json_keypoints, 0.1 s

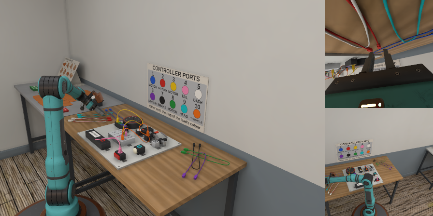R 583 303 48, 51 -55 -66, 74 68 0, 27. Base. Camera -463 -1189 725, 72 61 -33, 66 -75 3
{"arm": {"points": [522.2, 370.0, 126.9, 566.2, 287.5, 48.0, 600.7, 319.4, 48.0]}, "base": [0.0, 0.0, 0.000]}

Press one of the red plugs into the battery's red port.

{"arm": {"points": [536.3, 358.1, 110.7, 577.6, 273.4, 32.3, 615.3, 306.9, 32.2]}, "base": [-0.1, 0.0, 0.000]}
